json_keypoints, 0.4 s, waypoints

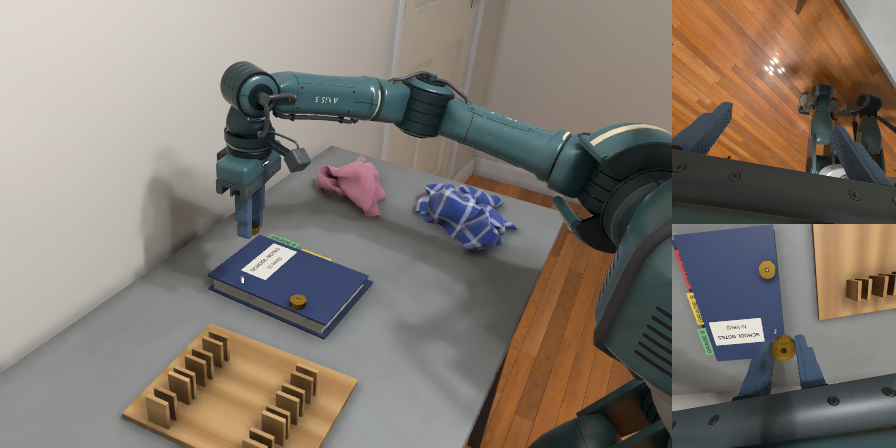R 568 -283 164, 0 1 -100, 43 90 1, 25. L 273 390 295, 0 0 -100, 0 -100 0, 110. Base. Camera 531 490 645, -10 -85 -52, -99 8 7
{"right": {"points": [567.4, -284.2, 284.4, 558.1, -303.1, 164.2, 577.2, -262.9, 164.6]}, "left": {"points": [272.5, 390.1, 415.3, 272.6, 325.0, 295.3, 272.6, 455.0, 295.2]}, "base": [0.0, 0.0, 0.000]}

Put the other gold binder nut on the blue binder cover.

{"right": {"points": [583.6, -316.8, 224.7, 584.2, -336.2, 104.6, 582.9, -296.5, 104.8]}, "left": {"points": [272.7, 390.1, 415.2, 272.7, 325.1, 295.2, 272.7, 455.1, 295.1]}}
